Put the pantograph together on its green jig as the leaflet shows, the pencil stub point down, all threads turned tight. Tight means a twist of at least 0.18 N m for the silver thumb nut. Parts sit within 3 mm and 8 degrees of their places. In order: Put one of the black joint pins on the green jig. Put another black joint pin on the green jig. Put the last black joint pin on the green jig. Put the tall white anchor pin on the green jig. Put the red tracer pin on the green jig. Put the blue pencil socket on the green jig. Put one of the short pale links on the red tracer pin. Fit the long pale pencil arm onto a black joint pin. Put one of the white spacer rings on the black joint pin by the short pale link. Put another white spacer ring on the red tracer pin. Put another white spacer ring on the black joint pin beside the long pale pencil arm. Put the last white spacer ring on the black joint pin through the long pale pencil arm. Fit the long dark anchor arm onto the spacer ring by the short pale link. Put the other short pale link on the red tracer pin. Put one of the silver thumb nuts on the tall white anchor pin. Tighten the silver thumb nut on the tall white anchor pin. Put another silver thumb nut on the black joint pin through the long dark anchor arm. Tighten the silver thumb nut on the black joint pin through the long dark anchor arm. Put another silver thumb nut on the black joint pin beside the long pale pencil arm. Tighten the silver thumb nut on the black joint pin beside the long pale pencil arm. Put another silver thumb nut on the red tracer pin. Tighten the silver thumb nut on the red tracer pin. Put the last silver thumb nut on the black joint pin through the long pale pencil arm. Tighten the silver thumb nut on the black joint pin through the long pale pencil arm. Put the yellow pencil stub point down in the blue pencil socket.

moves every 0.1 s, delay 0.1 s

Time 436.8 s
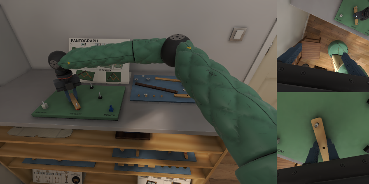C535 R414608388500600500580500561023e539535368 L355497335500600500599500511110e319499228 E494534

hold
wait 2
R501498499
hold
hold
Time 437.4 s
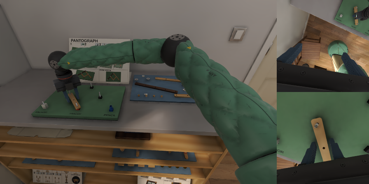C535 R414608388500600500580500561037e539535368 L355497334500600500599500511110e319499228 E494534

R501494499
R501488499
R502479500
R505473501
R512470504500499500500
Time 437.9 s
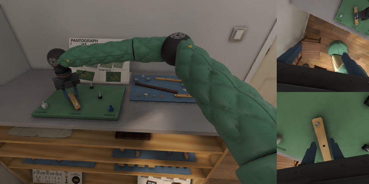C535 R414604388500600500580500561037e539533368 L355497334500600500599500511110e319499228 E494534

R522473506500497500500
R535480512500496500500
R545488516500495500500
R551495518500494500500e540500503
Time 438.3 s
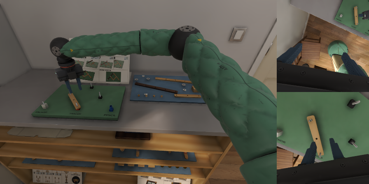C535 R422594391500600500577500563037e548528368 L355497335500600500599500511110e319499228 E494534

R553498518500493500500
R553498518500493500500
R554498519500494500500
R555498519500494500500
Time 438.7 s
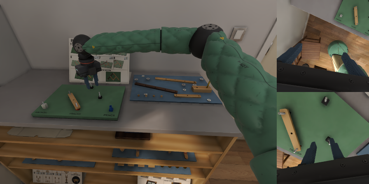C535 R446593400500600500570500571037e572527368 L354497334500600500599500511110e318500228 E494534

R554499519500493500500
R555499519500493500500
R555499519500494499500
R555498519500494499500e536504493
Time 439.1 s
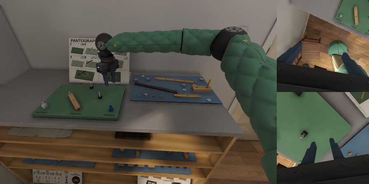C535 R465593407499600500564500577037e586529367 L354497334500600500599500511110e318500228 E494534

R555498519500493500500e535504492
R555498519500493500500e535506491
R555499519500494500500e533508491
R555499519500494500500e530507491
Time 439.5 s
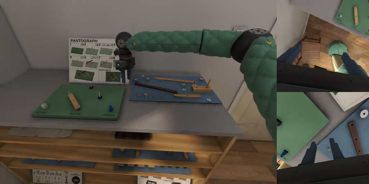C535 R488593415500600500557500582037e604530362 L354497334500600500599500511110e318500228 E494534

R555499519500493500500
R555499519500493500500
R554498519500494499500
R555498520500494499500
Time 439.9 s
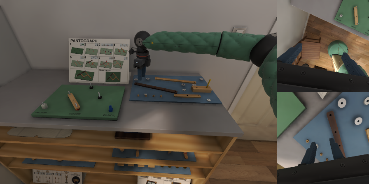C535 R510593423499600500549500587037e618532357 L354497334500600500599500511110e317500228 E494534

R554499519500494500500
R555499519500493500500e521504489
R554498518500493500500
R554497519500494500500
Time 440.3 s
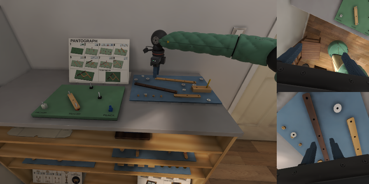C535 R535593433500600500539500592037e633534349 L354497334500600500599500511110e317500228 E494534

R553499518500494500500
R555499519500494500500
R553500518500494500500
R551501518501494500500e509505495
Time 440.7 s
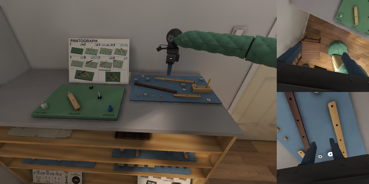C535 R554593440499600499532501595037e639537345 L353497334500600500599500511110e317500228 E494534

R547504516501494499500e507505496
R536510512500495499500e503506498
R526518508500497500500
R515523505
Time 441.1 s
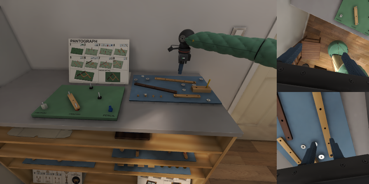C535 R572595446500600500524500597037e644538342 L353497334500600500599500511110e317501228 E494534

R506522501
R502517499
R501510499
R500505499
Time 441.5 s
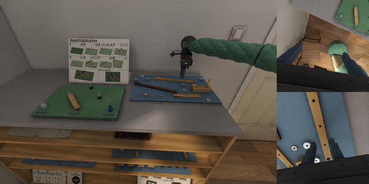C535 R576604448500600500523501597037e646542341 L353497334500600500599500511110e317500228 E494534

hold
hold
hold
R501502499
R501506499
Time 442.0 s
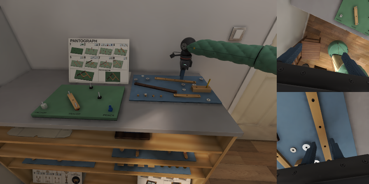C535 R576606448500600500523500597037e646543341 L353497334500600500599500511110e317500228 E494534

R501512500
R501514500
R501512500500499500500
R501508499
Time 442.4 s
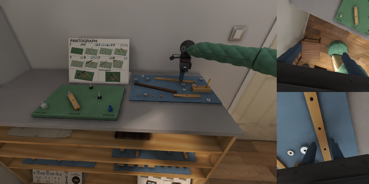C535 R576610448500600500523500597037e645545342 L353497335500600500599500511110e317500228 E494534

hold
hold
R501499499
hold
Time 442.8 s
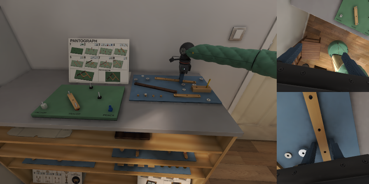C535 R576613448500600500522500598037e645546342 L353497334500600500599500511110e317500228 E494534

hold
hold
R501498499500500500463
hold
hold
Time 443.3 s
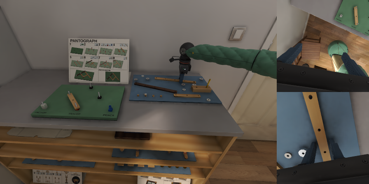C535 R576613448500600500522500598037e645546342 L353497334500600500599500511110e317500228 E494534

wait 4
R501499499
hold
hold
R501494499
R501488499
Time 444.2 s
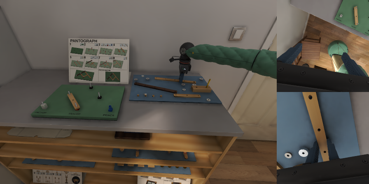C535 R576613448500600500522500598023e645546342 L353497334500600500599500511110e317500228 E494534

R501478499
R500470499
R497464497e493486504
R492463495501501501500
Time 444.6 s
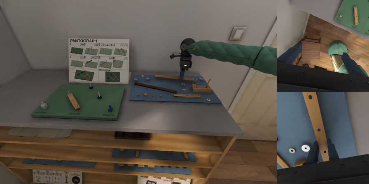C535 R576605448500600499522501598023e645543341 L353497334500600500599500511110e317500228 E494534

R482469490501503501500
R473478484500505502500
R462488479500507503500
R455495476501508504500
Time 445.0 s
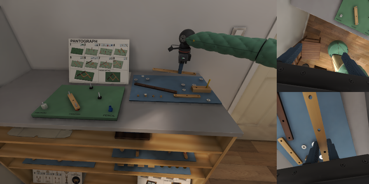C535 R569593444499600501526500597023e645538341 L353498334500600500599500511110e317501228 E494534

R450498473501508504500e489499508
R450498472501508504500e487497509
R451498473501508504500
R449499472501508504500
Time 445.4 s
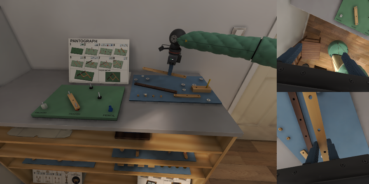C535 R549592434494600503537500593023e642536343 L353497334500600500599500511110e317500228 E494534

R450499473501508504500
R451499473502508503500e481499513
R451498474502508503500e478496514
R449498473502509504500e475495515
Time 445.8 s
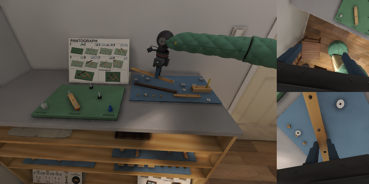C535 R528592424490599506548500588023e637536347 L353497335500600500599500511110e317500228 E494534

R450498473502509504500
R451498473502508503500
R451498473502508503500
R451499473502508503500
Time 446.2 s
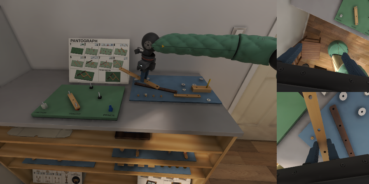C535 R507592413487599510558500581023e628533352 L353497335500600500599500511110e317500228 E494534

R450499473502508504500e466496516
R450499473503508503500
R452498474503508503500
R451498473502508503500
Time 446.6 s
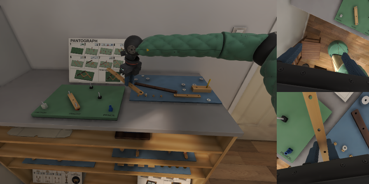C535 R486592402484598515568500574023e616530358 L354497335500600500599500511110e317500228 E494534

R451498474502509503500
R454499475503508503500e456495513
R461501478503506502500e461494510
R469502482502505502500
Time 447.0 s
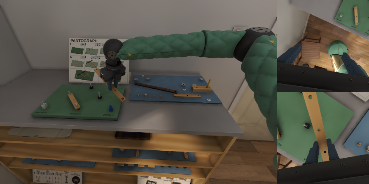C535 R466592392483596520576500565023e600528363 L354497335500600500599500511110e318500228 E494534

R481502489501504501500
R489501493501502501500
R497500497
hold
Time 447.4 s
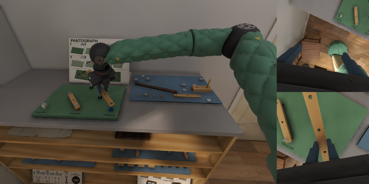C535 R456593387483596523580499560023e591526365 L354497335500600500599500511110e318500228 E494534

hold
hold
R500499499
R500501499
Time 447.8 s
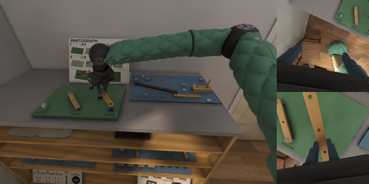C535 R455594387483596523580500561023e591527365 L354497335500600500599500511110e318500228 E494534

R501502499
R501503500
R501503500
R501502499
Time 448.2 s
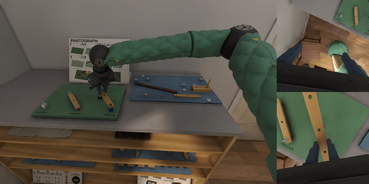C535 R455595387483596523580500561023e591527366 L354497335500600500599500511110e318500228 E494534

R501501499
R500500500
R499499501
R499499501
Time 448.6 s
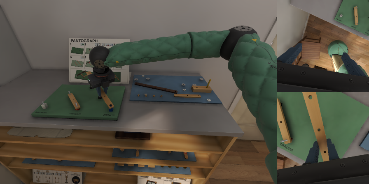C535 R455596387483596523580500561023e590528366 L354497335500600500599500511110e318500228 E494534

R500499501
R500499501
R500498501
R500499500
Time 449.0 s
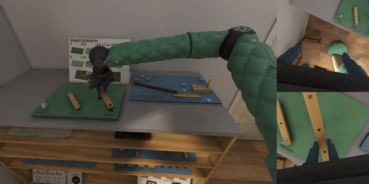C535 R455596388483596523580500561023e590528366 L354497335500600500599500511110e318500228 E494534

R500500499499500499500
R500502499497500498500
R501503499496500497500
R501505500495500497500
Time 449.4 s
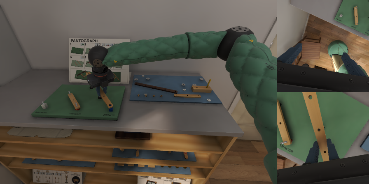C535 R454598388485597520580500561023e588529367 L354497335500600500599500511110e318500228 E494534

R501505500495500496500
R501504500495500496500
R501503499495500496500
R501504499495500496500
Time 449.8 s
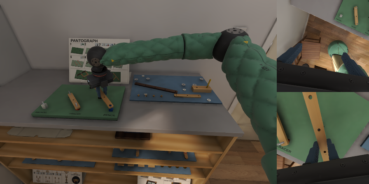C535 R454600388490599513580500561023e585530367 L354497335500600500599500511110e318500228 E494534

R501504499496500496500
R501504499496500497500
R501504500495500497500
R501504500495500497500
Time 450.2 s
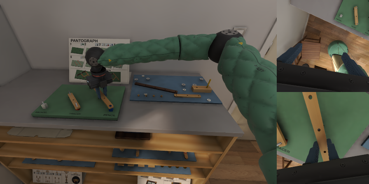C535 R454602388495600507580500561023e582531368 L354497335500600500599500511110e318500228 E494534

R501504499497500497500
R501505499497500497500
R501505498
R501505499498500499500
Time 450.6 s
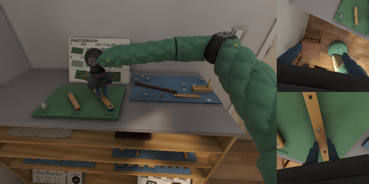C535 R454605388500600501579500561023e579533369 L354497334500600500599500511110e318500228 E494534

R502503500
R501503500
R501502499
R501502499
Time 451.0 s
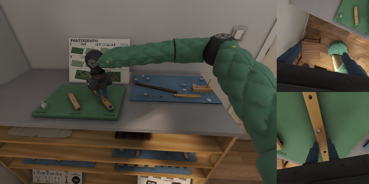C535 R454607389500600500579500561023e578534369 L354497334500600500599500511110e318500228 E494534

hold
hold
R501499499
R501499499500500500511
hold
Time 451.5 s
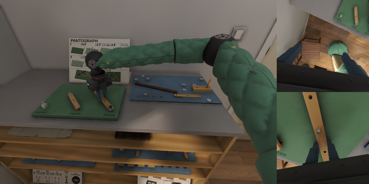C535 R454607389500600500579500561023e579535369 L354497335500600500599500511110e318500228 E494534

hold
hold
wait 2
R501494499
R501489499
